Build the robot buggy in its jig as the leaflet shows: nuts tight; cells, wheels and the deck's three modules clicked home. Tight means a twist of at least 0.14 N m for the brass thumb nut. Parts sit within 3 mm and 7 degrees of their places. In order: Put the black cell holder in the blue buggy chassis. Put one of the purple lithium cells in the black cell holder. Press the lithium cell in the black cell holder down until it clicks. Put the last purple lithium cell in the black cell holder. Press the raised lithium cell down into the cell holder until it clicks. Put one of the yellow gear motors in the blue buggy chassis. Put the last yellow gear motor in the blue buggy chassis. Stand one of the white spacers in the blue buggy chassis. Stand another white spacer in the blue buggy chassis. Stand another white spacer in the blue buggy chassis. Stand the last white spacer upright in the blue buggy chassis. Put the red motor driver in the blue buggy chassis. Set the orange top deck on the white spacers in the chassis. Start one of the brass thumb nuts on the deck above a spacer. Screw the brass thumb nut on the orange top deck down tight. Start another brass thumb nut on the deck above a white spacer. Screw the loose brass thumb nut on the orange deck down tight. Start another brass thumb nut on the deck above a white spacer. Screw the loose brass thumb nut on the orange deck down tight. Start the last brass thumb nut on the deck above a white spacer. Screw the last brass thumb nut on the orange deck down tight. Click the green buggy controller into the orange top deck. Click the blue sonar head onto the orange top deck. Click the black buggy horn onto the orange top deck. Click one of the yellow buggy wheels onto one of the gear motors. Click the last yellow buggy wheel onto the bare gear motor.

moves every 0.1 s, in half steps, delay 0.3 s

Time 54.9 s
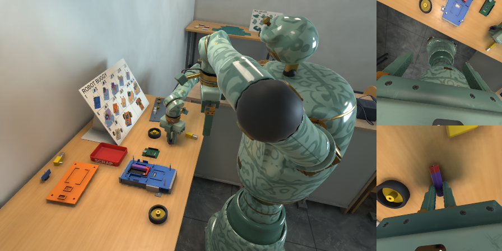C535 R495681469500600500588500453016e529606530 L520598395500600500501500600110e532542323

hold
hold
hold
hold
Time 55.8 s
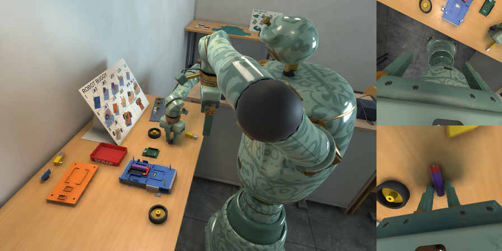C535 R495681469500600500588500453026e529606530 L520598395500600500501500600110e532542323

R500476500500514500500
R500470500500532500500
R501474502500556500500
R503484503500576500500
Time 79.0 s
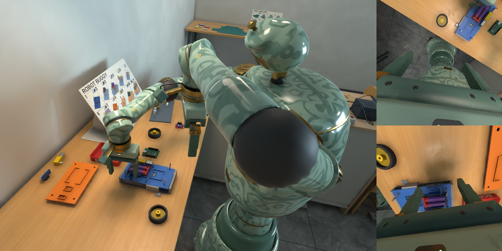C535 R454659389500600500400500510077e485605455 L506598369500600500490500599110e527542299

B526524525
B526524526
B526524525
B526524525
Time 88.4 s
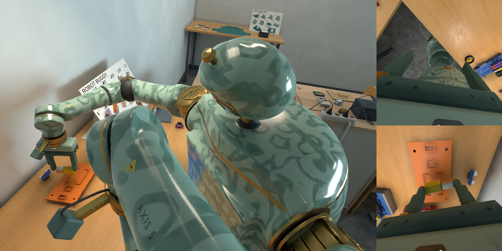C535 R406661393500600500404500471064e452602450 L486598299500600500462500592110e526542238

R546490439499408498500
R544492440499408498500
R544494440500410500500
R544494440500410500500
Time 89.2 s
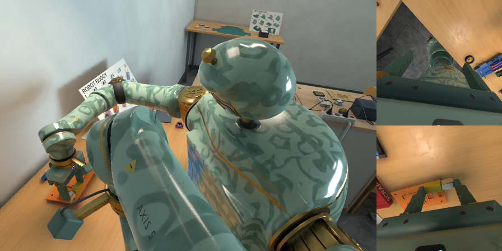C535 R423658369500600501497501400064e444600437 L486598299500600500462500592110e526542238

R546494439497408499500
R544496440500410500500
R543498442500412500500
R540498446500418500500
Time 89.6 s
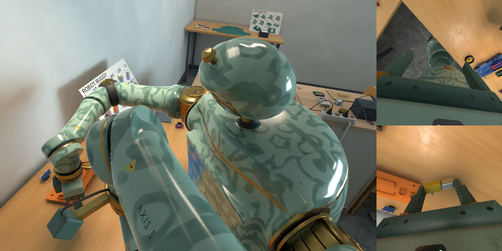C535 R432657357500600501559501419064e439597427 L486598299500600500462500592110e526542238

R530498459499440498500
R521498473499460498500
R510498487498482501500
R503498497498494501500
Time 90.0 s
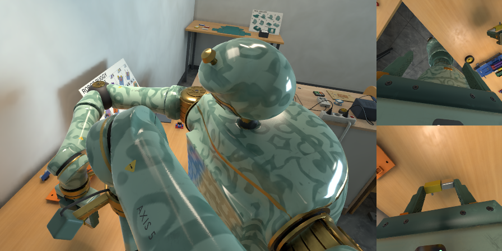C535 R441657345500600501595501468064e436594416 L486598299500600500462500592110e526542238

hold
hold
hold
B497497500
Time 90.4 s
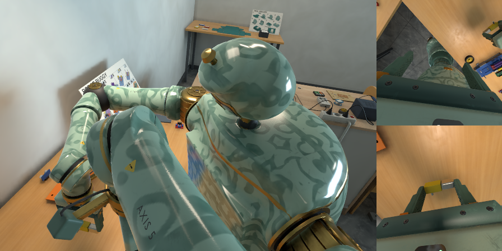C535 R442657342500600500598500480064e436594415 L486598299500600500462500592110e526542238

B491491500
B484484499
B478478499
R504498505 B473473498
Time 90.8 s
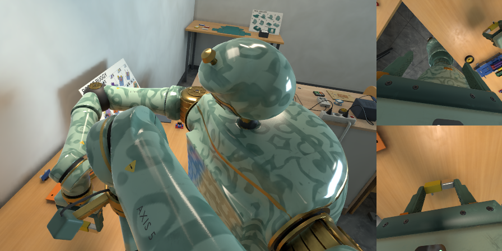C535 R442657343500600500598500480064e437594417 L486598300500600500462500592110e527542240

B469469498
B466465498
B464464499
B463463498
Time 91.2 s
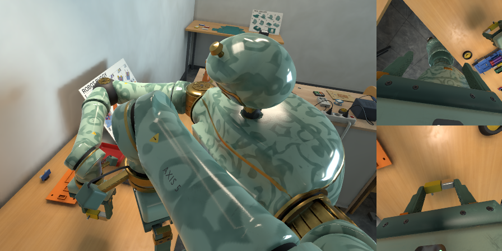C535 R448657357500600500598500479064e443594431 L491598313500600500462500593110e532542254

B463463498
B464464498
B467467498
B471471498
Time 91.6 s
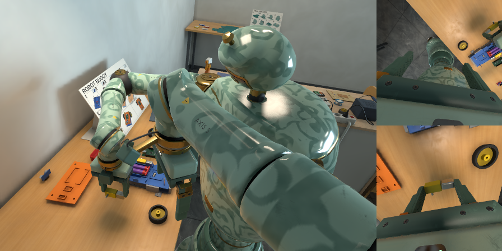C535 R456657377500600500598500479064e452594452 L499598333500600500463500593110e540542274

B476476499
B482482499
B488488499
hold
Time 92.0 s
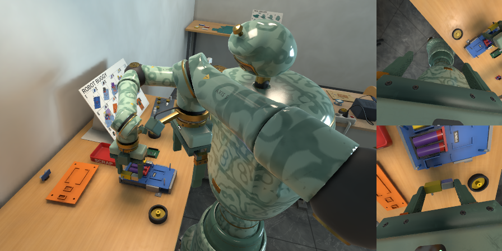C535 R464657395500600500598500478064e459594469 L507598351500600500463500593110e546542290

hold
hold
R502512499 B500500500
R503526503
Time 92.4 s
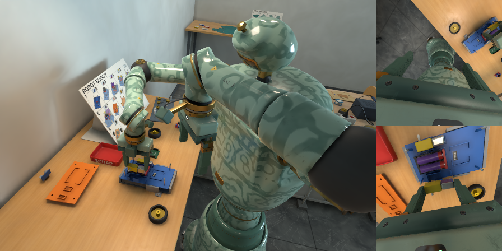C535 R466657401500600500598500478064e461594473 L509598357500600500463500593110e547542294

R503536503
R503536501
R503524501
hold
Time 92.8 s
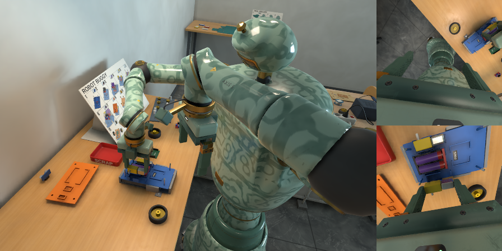C535 R466660401500600500598500478064e461597473 L509598357500600500463500593110e547542294

hold
hold
hold
R501500502489500500500
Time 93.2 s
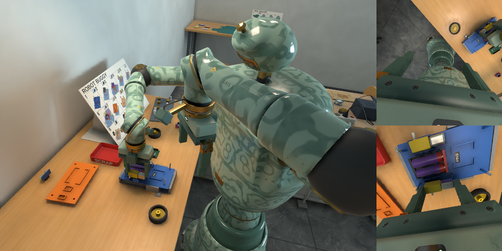C535 R466665401500600500598500478064e461598473 L509598356500600500463500593110e547542294

R502502504479498502500
R502504504473498503500
R502504504473498503500
R502504504473500503500
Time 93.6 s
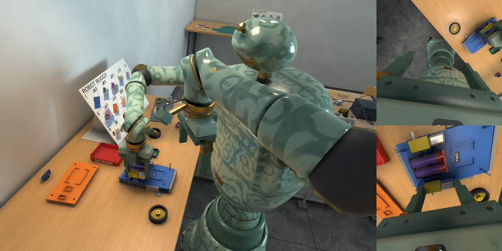C535 R466665401499600491598499479064e462600477 L509598356500600500463500593110e547542294

R502502504479500502500
R501504502
R499502503500500500500
R498502505506500499500
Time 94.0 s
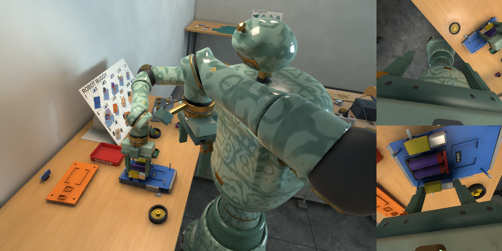C535 R467666402497597475598497479064e466604488 L509598356500600500463500593110e547542294

R498502505513500499500
R498504501521500498500
R500504496527500497500
R500504496525500498500
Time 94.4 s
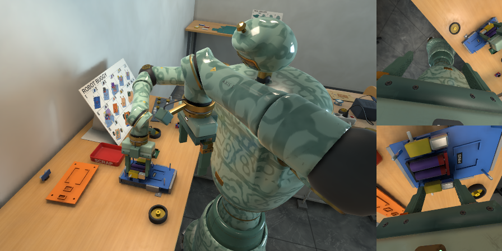C535 R466667403498598478598498479064e466604487 L509598356500600500463500593110e547542294

R500504496522500499500
R500504496517500499500
R501506497511500500500
R501508497
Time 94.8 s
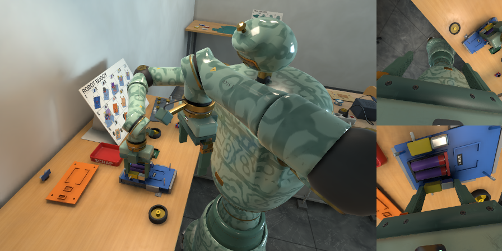C535 R466668402500600497598500479064e462601476 L509598356500600500463500593110e547542294

R502510499
R502508499
hold
hold
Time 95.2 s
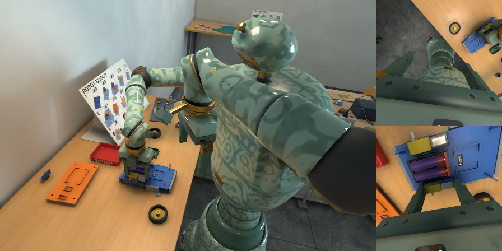C535 R466669401500600501598500479064e461601473 L509598357500600500463500593110e547542294

R501502497
R499500498500500500510
R499500498500500500506
R500498500
R503492501
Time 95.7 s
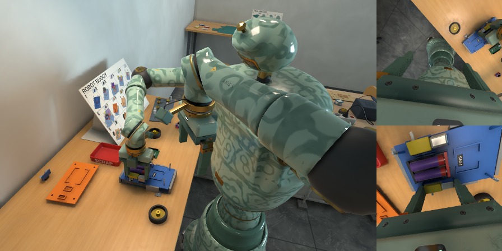C535 R466669401500600501598500479074e461601472 L509598357500600500463500593110e547542294

R501482502
R500462504
R501448517
R503452558
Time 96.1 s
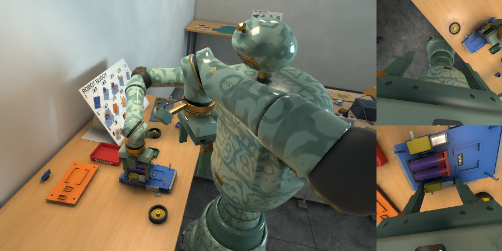C535 R466668401500600501598500479070e461600473 L509598356500600500463500593110e547542294

R503468599500498500500
R503486625
R504500631500498500460
R505510633502498499460
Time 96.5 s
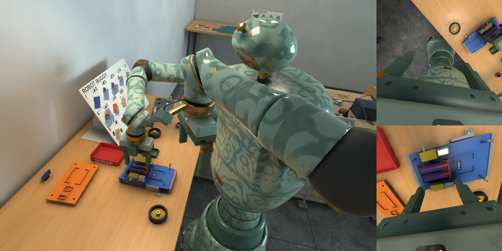C535 R466659412500600500598500480070e464594484 L509598356500600500463500593110e547542294

R505514635502498499463
R504516636
R504516636502498499500
R504518636
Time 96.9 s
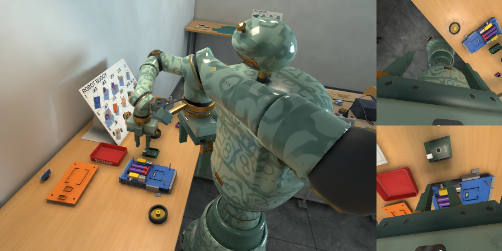C535 R467660439500600500598500481024e478593510 L509598356500600500463500593110e548542294

R505518633502498499500
R505520633
R504518631500498500500
R503518634e598492532
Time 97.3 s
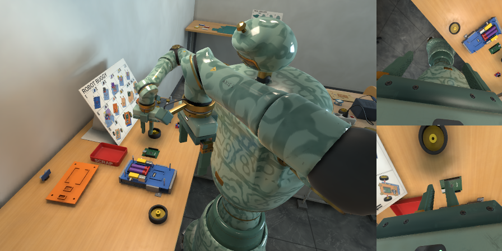C535 R467664468500600500598500482024e502591529 L509598356500600500463500593110e547542294

R503518634503498501500e591492524
R502518632503498501500e574492514
R503516634502498499500e560490509
R503514629502498499500e545494504
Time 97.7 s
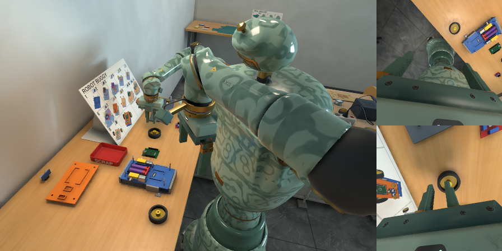C535 R468668495500600500599500484024e523589537 L509598357500600500463500593110e547542294

R503510618e534494503
R503506588501498502500e522494501
R501502558e513498501
R500500526
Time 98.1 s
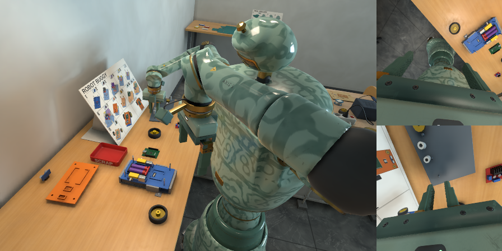C535 R468671522500600500599500485024e533587538 L509598357500600500463500593110e548542294

hold
R500500500
hold
R500500500
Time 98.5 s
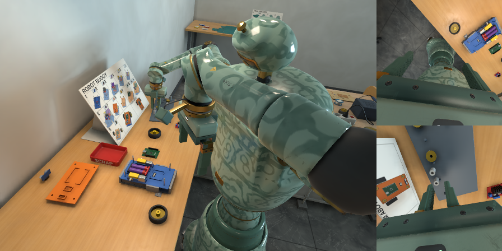C535 R469671529500600500599500486024e535587538 L509598357500600500463500593110e547542294

R494510502
R491520504
R491524504499500498500
R496522502
hold
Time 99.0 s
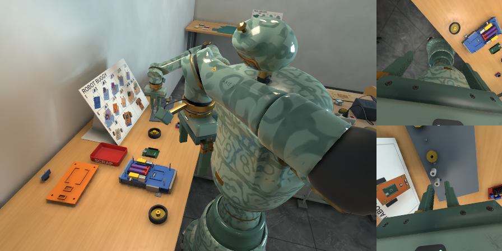C535 R468674530500600500599500485024e533588538 L509598356500600500463500593110e547542294

R502504499
hold
R502500499501500502476
hold
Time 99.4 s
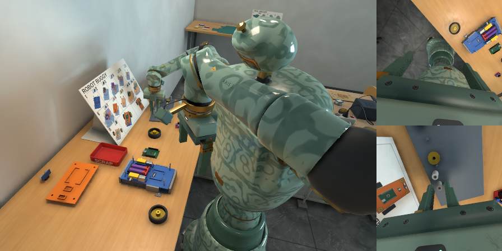C535 R467677530501600500599499485024e531588538 L509598357500600500463500593110e547542294

hold
hold
hold
hold
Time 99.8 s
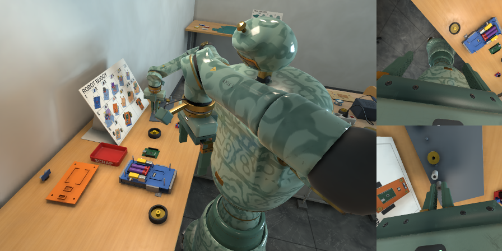C535 R467677530500600500599500485011e532588538 L509598357500600500463500593110e547542294

R500492500
R499484498
R501470491500496500500
R499456477500490500500
R495450443499476498500e500494500
R492452410499462498500e487498499
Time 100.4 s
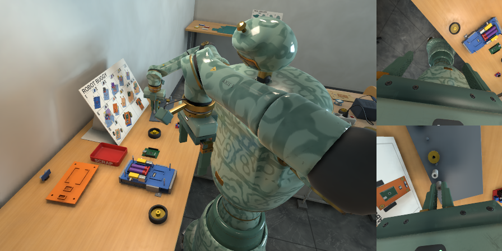C535 R467672529500600500599500487011e533587538 L509598357500600500463500593110e547542294

R491456387500454500500e468496496
R490464380500452500500e456502495
R490470376500450500500
R490474376499450498500
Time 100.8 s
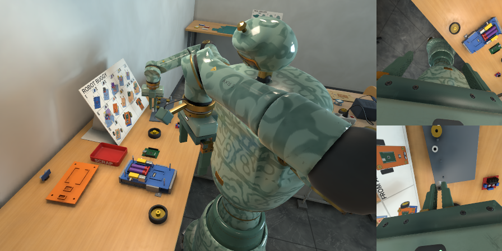C535 R466664513500600500599500510011e531586538 L509598357500600500463500593110e547542294

R490476376499450498500
R489478378499450498500
R490482376498450501500
R490486376498450501500
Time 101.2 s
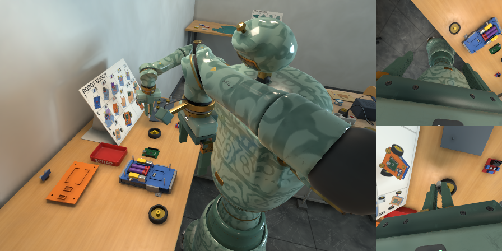C535 R463657484500600501587499549011e516588535 L509598357500600500463500593110e547542295

R490488376498450501500
R490490376499452498500e395512427
R490496376500452500500
R488500375498450501500
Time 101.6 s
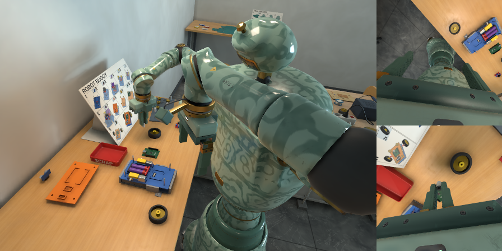C535 R461655461500600501567500574011e495592525 L509598357500600500463500593110e547542295

R491510382498452501500
R491516393498456501500
R495520422498468501500
R497518453498480501500
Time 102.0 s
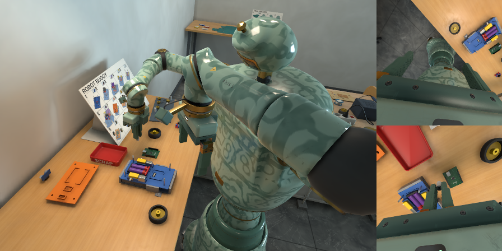C535 R459655435500600501537499593011e475594506 L509598356500600500463500593110e547542294

R498512481
R498504496500498500500
hold
hold
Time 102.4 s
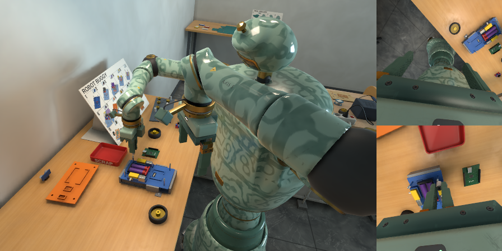C535 R458659424500600500521500598011e468596495 L509598357500600500463500593110e547542294

hold
hold
hold
R501500502
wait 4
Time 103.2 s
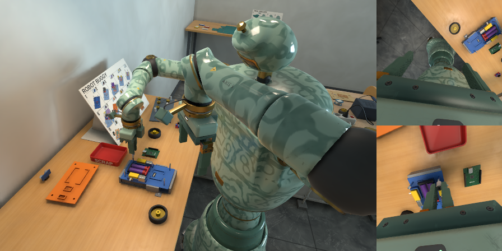C535 R458659424500600501521499598011e469596495 L509598356500600500463500593110e547542294

R500504500
R500508500498500501500
R502510499500500504500
R504510498501500508500
R504510498503500512500
R504510500504500514500
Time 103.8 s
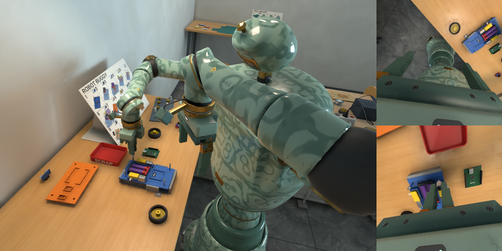C535 R458660424499600500521500598011e469597496 L509598356500600500463500593110e547542294

R503508501
R503510501
R500510500498502496500
R500510500497500493500
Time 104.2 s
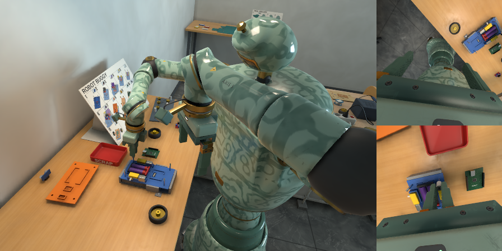C535 R459662424491600502521500598011e468598495 L509598356500600500463500593110e547542294

R498508501498500490500
R498510501498500490500
R498510501498500490500
R500510500
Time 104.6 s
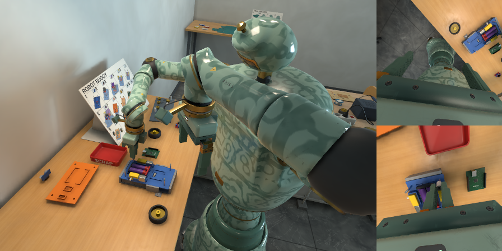C535 R458665424495600501521500598011e469599495 L509598357500600500463500593110e547542294

R500510500499500498500
R500512500
R501512502
R503510501
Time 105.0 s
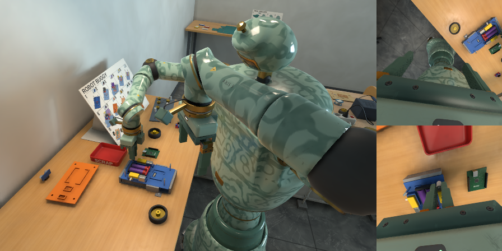C535 R458667424500600500521500598011e469600495 L509598356500600500463500593110e547542294

R502510499
R500508500
R500504500
hold
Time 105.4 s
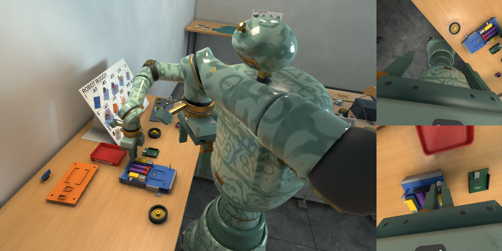C535 R458670424500600500521500598011e469601495 L509598356500600500463500593110e547542294

hold
R500500500
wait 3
R500500500500500500510
R500500500500500500507
hold
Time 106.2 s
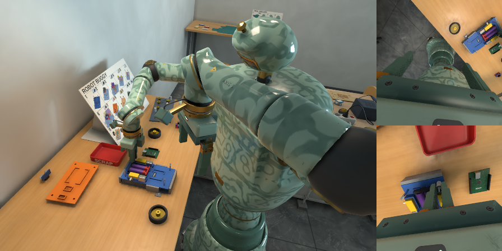C535 R458670424500600500521500598011e469602495 L509598356500600500463500593110e547542294

R501494502
R502486504
R502466504
R502448510500502500500
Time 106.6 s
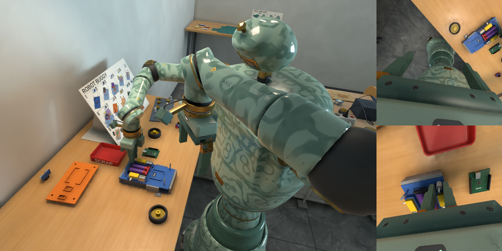C535 R458669424500600500521500598018e469601495 L509598356500600500463500593110e547542294

R505450548500514500500
R508464590500528500500
R511482622500538500500
R512498630500540500506
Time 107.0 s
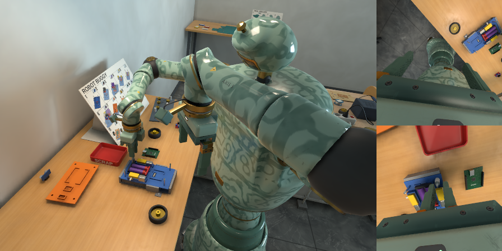C535 R459660431500600500528500596018e471597499 L509598356500600500463500593110e547542294

R514510633500542500500
R513514632502542499500
R514518633502542499500
R512520634502542499500
